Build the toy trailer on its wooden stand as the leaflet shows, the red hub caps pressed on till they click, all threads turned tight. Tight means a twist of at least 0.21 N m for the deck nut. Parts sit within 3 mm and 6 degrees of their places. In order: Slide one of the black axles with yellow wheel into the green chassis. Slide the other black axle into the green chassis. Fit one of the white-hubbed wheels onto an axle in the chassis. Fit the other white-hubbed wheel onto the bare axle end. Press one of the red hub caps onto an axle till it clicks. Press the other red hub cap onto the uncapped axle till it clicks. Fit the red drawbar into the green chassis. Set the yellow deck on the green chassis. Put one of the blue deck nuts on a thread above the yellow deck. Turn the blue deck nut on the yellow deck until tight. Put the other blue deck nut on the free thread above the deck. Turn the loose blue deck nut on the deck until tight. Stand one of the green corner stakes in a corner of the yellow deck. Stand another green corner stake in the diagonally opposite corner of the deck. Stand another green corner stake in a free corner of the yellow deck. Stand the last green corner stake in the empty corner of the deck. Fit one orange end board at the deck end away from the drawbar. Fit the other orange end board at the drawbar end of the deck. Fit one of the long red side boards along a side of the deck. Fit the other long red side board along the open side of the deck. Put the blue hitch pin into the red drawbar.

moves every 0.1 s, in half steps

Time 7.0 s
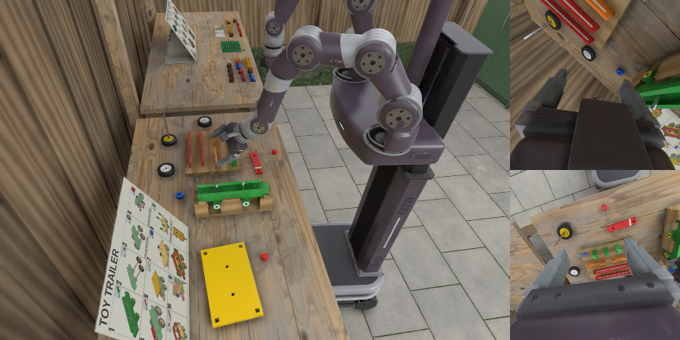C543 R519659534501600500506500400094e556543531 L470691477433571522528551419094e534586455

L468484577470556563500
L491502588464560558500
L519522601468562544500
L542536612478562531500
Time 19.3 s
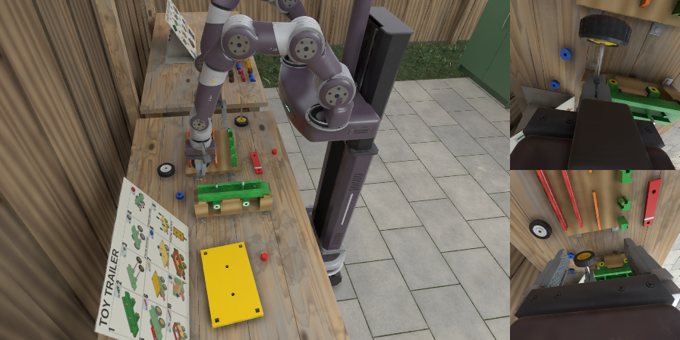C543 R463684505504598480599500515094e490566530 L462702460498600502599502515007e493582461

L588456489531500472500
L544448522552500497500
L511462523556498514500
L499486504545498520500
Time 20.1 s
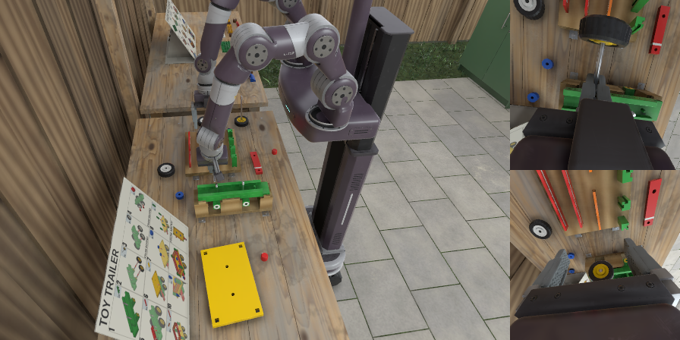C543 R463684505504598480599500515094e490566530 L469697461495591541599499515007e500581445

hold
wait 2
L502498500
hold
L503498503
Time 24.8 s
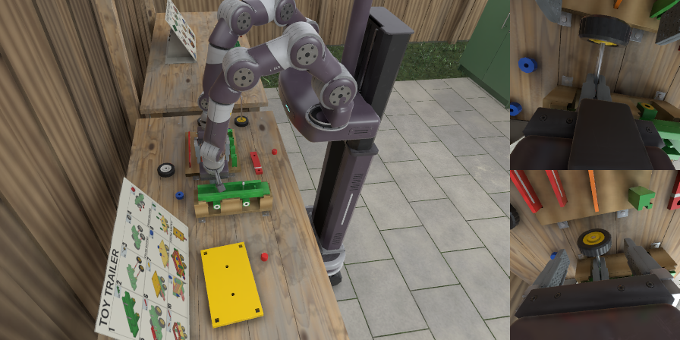C543 R467707483503598479599500516094e487587512 L470720463496596529599499516007e494598450

R501538494502502500500
R502544492
R502540492
R503532495
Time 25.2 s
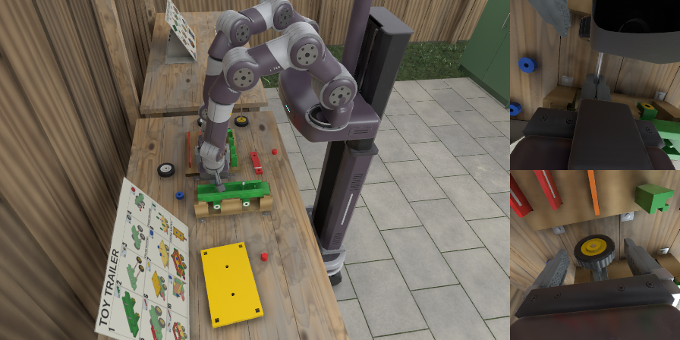C543 R467716481503598481599500515094e486595509 L470720463496596529599499516007e494598450

R503522497
R502510500
hold
R502500502
hold
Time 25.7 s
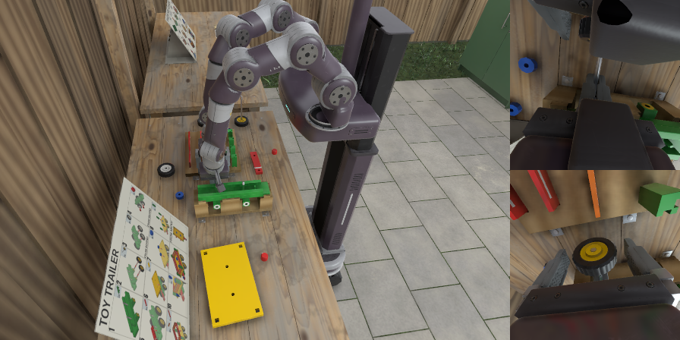C543 R467719480503598480599500515094e486598509 L470720463496596529599499516007e494598450

hold
R502498500500500500494
hold
R503498503
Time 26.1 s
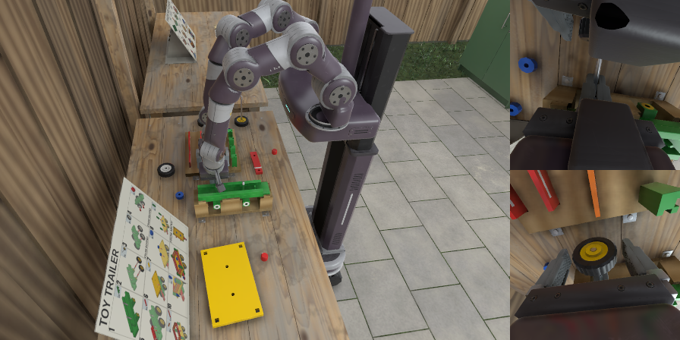C543 R467719480503598480599500515088e486598509 L470720463496596529599499516007e494598450

R503498503498500500494
hold
R500498502500500502494
hold
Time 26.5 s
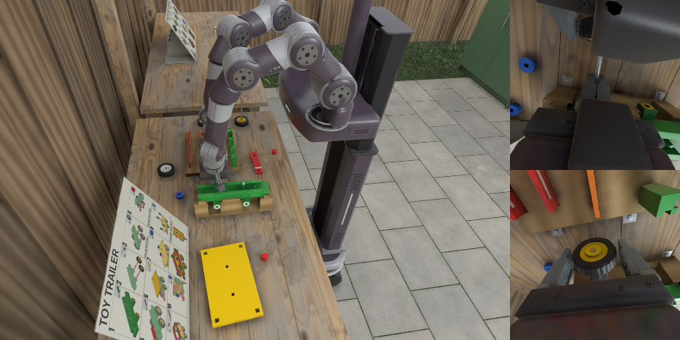C543 R467719480503598480599500515076e486598509 L470720463496596529599499516007e494598450

R502498500500500500494
hold
R502498502500500500494
R502498502
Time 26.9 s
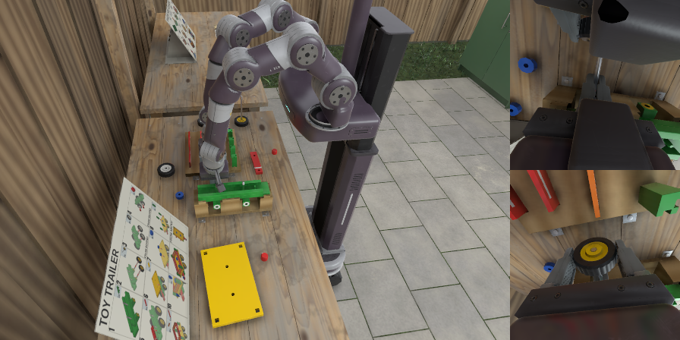C543 R467719480503598480599500515067e486598509 L470720463496596529599499515007e494598450

R502498502500500500494
hold
R502498502500500500494
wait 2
R504498501500500500490 L502500502500500500533
hold
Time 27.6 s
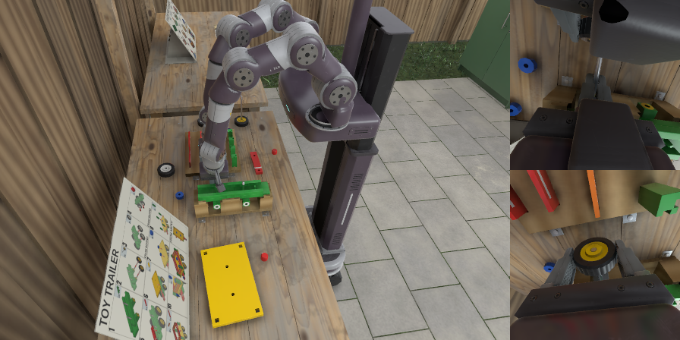C543 R467719480503598480599500515067e486598509 L470720463496596529599499515024e494598450

hold
R502498502 L502498500
L502482500
L502458500
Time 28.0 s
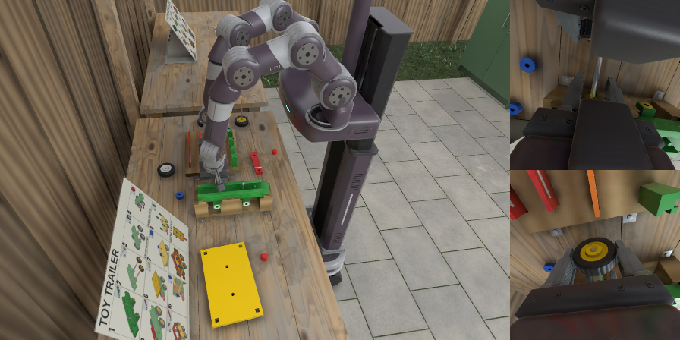C543 R467719480503598480599500515067e486598509 L469718463496596529599499515040e494597450

L502438490
L506432471
R504498493 L509434449
R506498475 L513440433
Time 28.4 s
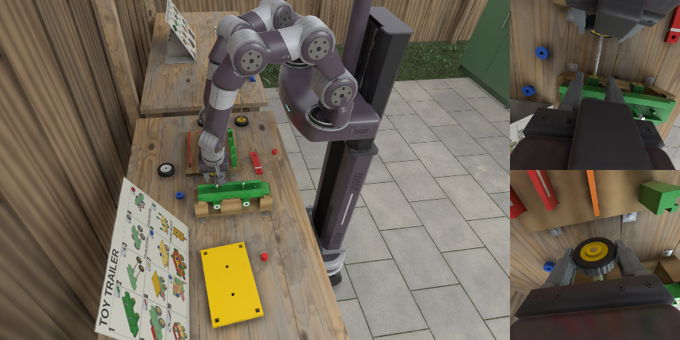C543 R467719480503598480599500515067e486598508 L470706457496596529599500516040e498585446

R509500461 L513448433
R509500457 L510460447
R510498455 L507476469
R511498451 L505490489
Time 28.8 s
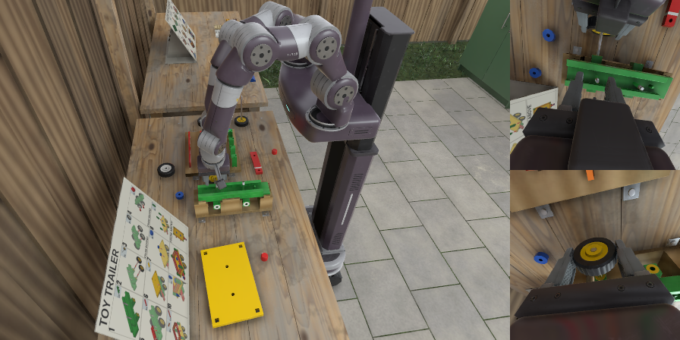C543 R468719470503598480599500515067e489600503 L472697446496596529599500515040e502579440

R509498451
R509498457
R508500465 L502498500
R506500473
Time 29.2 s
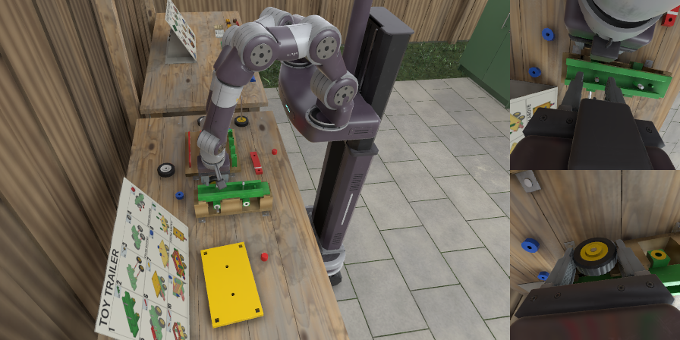C543 R469719462503598480599500515067e491602498 L472697446496596529599499515040e502579439

R506498483
R504500493
hold
hold
hold
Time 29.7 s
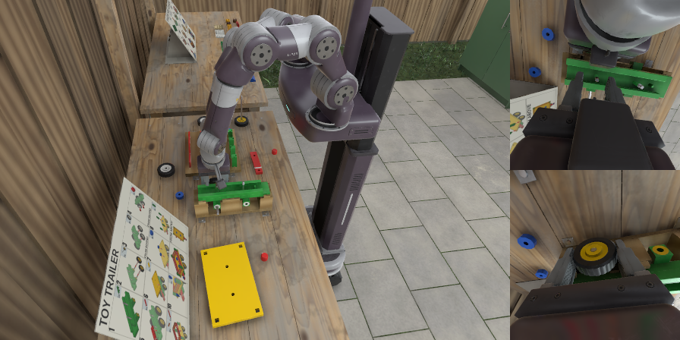C543 R470719459503598480599500515067e492603497 L472697446496596529599499515040e502579439

hold
hold
R502500502500500500515
hold
R502498500
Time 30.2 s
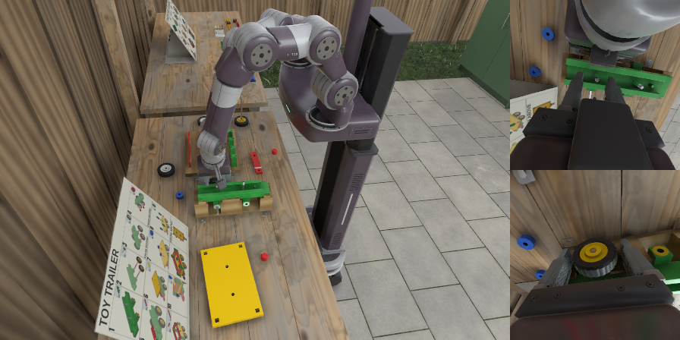C543 R470719459503598480599500515082e492603497 L472697446496596529599499515040e502579439

hold
R501482504
R500458510
R499438516500500500512
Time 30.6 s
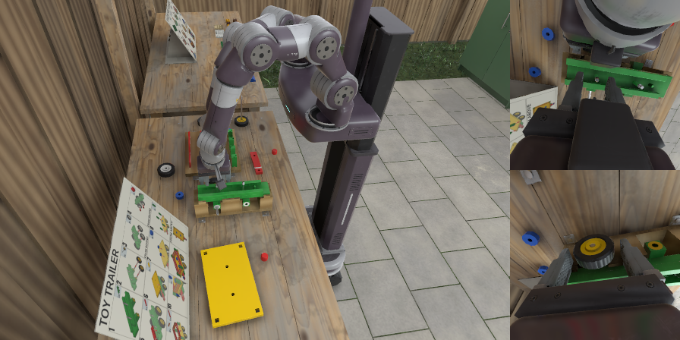C543 R470715460503598480599500515082e492599498 L472697446496596529599499515040e502579439

R498426518
R494416527500500502500
R484406546
R476410571500504502500
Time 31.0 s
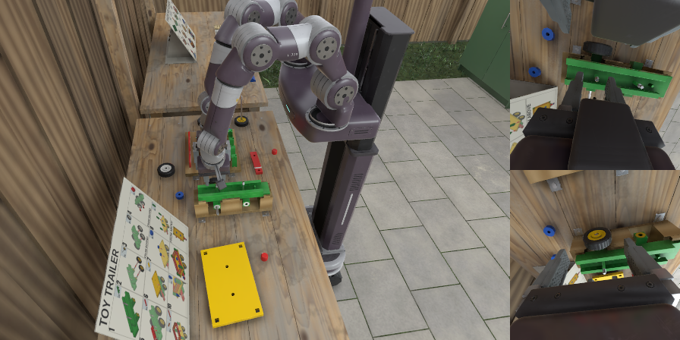C543 R467696467501598479599502515094e493583504 L472697446496596529599499515040e502579439

R472424598500510502500
R472446617502524500500
R476466630505542495500
R485482636508558492500
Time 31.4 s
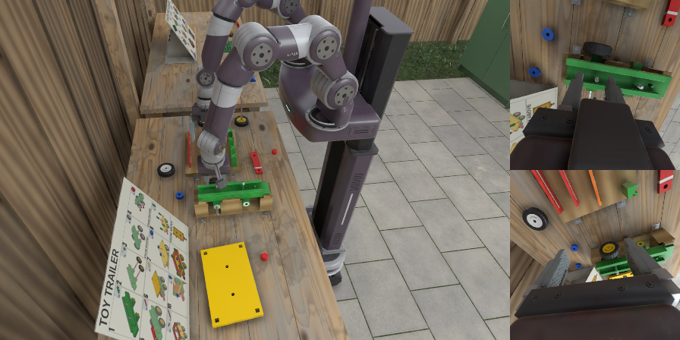C543 R462686491498598481600500493094e492570518 L472697446496596529599499515040e502579439

R496494640512566490500
R506504641515570489500
R514510640517572489500
R523514640519574488500
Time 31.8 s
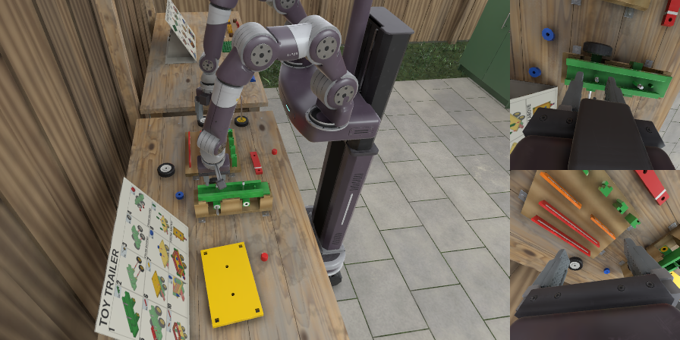C543 R463687519499600491584496446094e489565532 L472697446496596529599499515040e502579439

R533518638519576488500
R536522635514580491500
R533524630511586496500
R514526622504590509500
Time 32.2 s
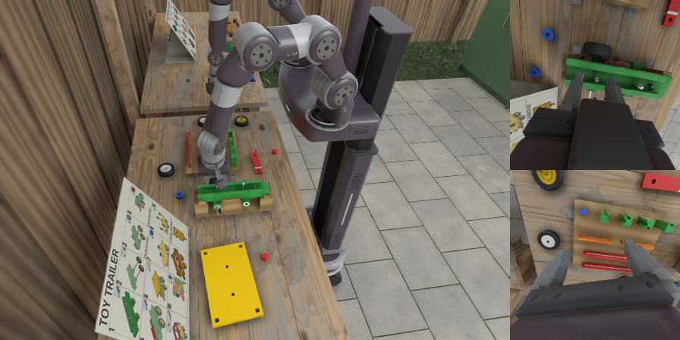C543 R469691545501600499540499408094e484565546 L472697446496596529599499515040e502579439

R480524612500588529500
R450516606496580544500
R436506607496572554500
R432494612499568559500
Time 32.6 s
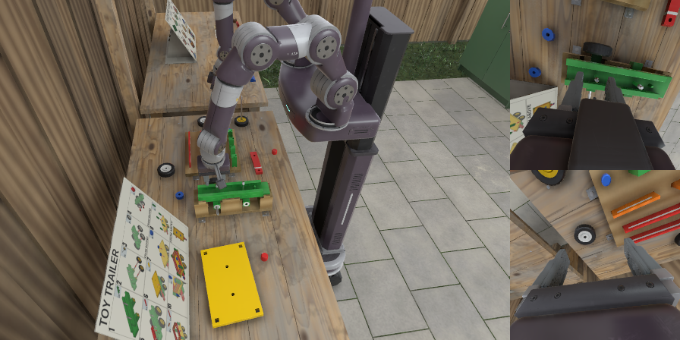C543 R461694564475597502491500400094e482570562 L472697446496596529599499515040e502579439

R439482622501566562500
R451472631501564562500
R466464636503562562500
R489466637502560556500
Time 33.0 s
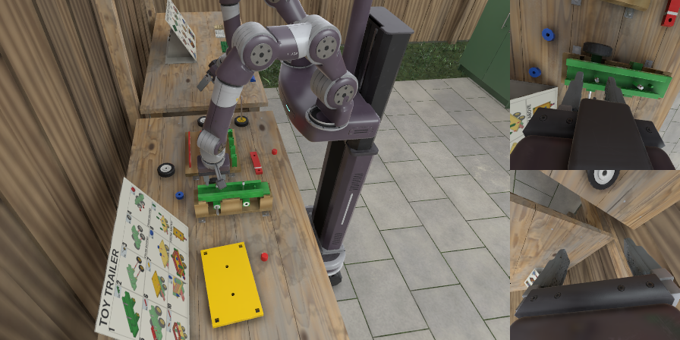C543 R450690590442579521451486414094e484575577 L472697446496596529599499515040e502579439

R515476636500558547500
R541498622493556533500
R567524598484552517500
R584554563471548500500
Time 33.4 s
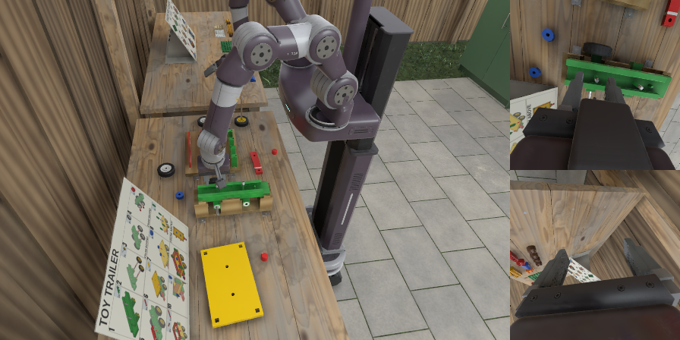C543 R458691616439567542424466444094e490582592 L472697446496596529599499515040e502579439

R598580530456542486500
R600590491443536479500
R591580457433530479500
R578568431426526484500
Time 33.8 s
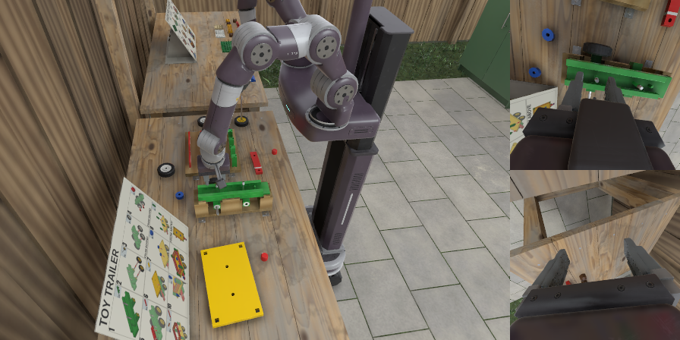C543 R477708612457588521410461480094e496588604 L472697446496596529599499515040e501579439

R571558417423524485500
R560540411421522489500
R545510407419520495500
R532486409420520501500
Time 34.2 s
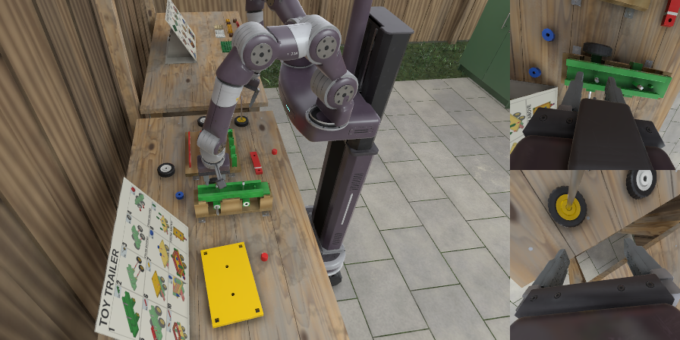C543 R487715596463591482407465512094e503594615 L472697446496596529599499515040e501579439

R528474410420520503500
R522460417419520505500
R516444428419520507500
R514430446420520511500
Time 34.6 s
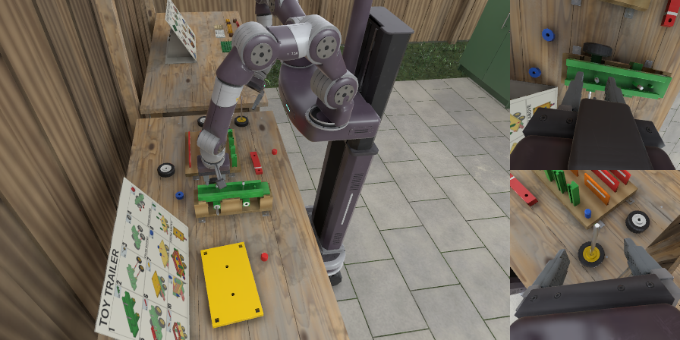C543 R492705578453563438413481546094e513600625 L472697446496596529599499515040e501579439

R513422470421522514500
R516428501425528516500
R522450538433536516500
R531490564455540519500
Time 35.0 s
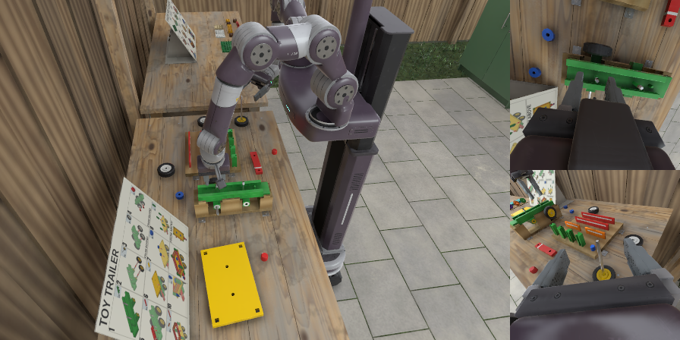C543 R495694582434524429427501569094e530610632 L472697446496596529599499515040e501579439

R541540576485538521500
R536566553502530517500
R517562508
R499542475502502500500
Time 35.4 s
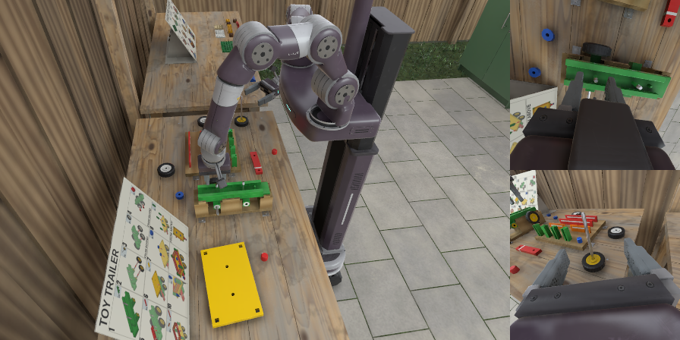C543 R501704590421516441440496580094e547627633 L472697446496596529599499515040e501579439

R492520470498496498500
R493508474497496495500
R495504476497496495500
R496502481497496497500
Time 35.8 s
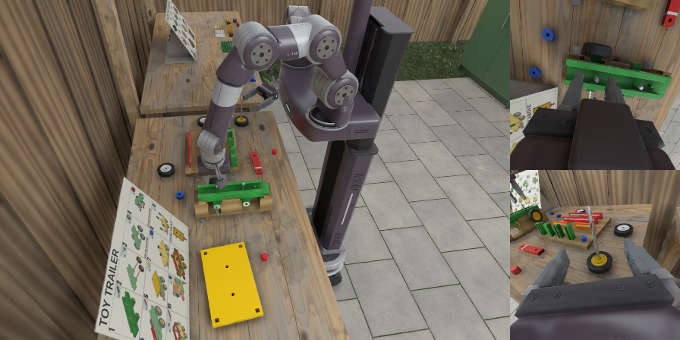C543 R499708584423517438437500578094e545630632 L472697446496596529599499515040e501579439

R498500489
hold
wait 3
R501498496
hold
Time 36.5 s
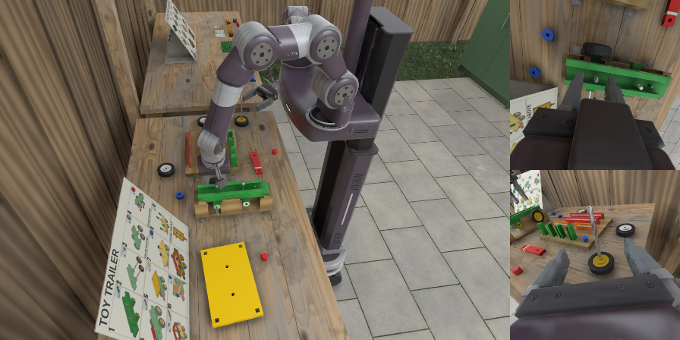C543 R499708583424517438437500577094e544631632 L472697446496596529599499515040e501579439

hold
hold
R486500491
R469504481
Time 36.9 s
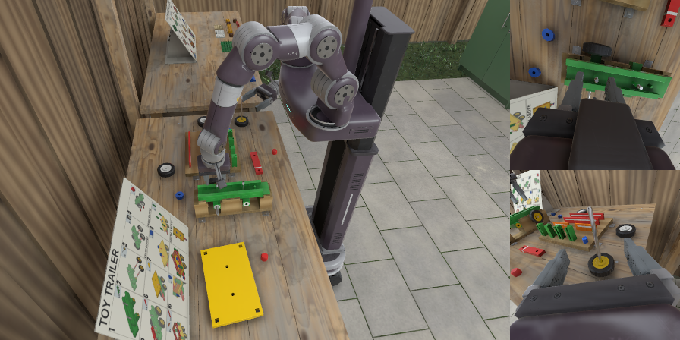C543 R497708582424517438437500577094e542631632 L472697446496596529599499515040e501579439

R463506473
R465506472
R471504475
R476504478
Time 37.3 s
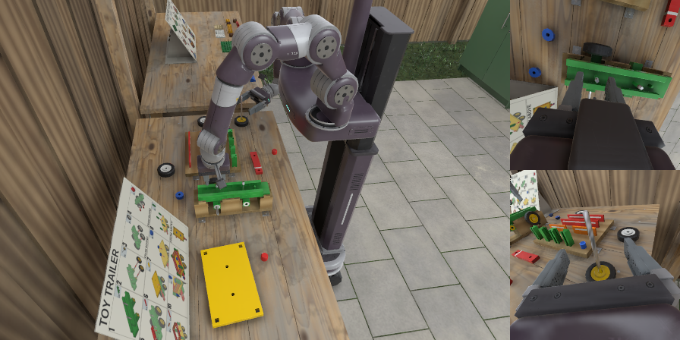C543 R490709576424517437436501577094e533633630 L472697446496596529599499515040e501579439

R481502484
R487502487
R493500492
hold
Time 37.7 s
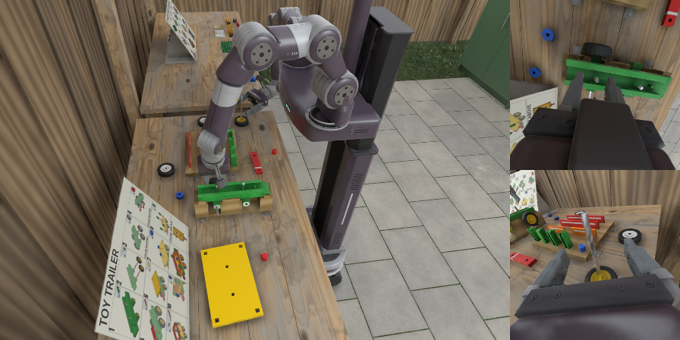C543 R487710574424517438437501577094e528634629 L472697446496596529599499515040e501579439

hold
R502498498502502500460
R502498498502500500460
R502500498500500500460
R500500500500500500460
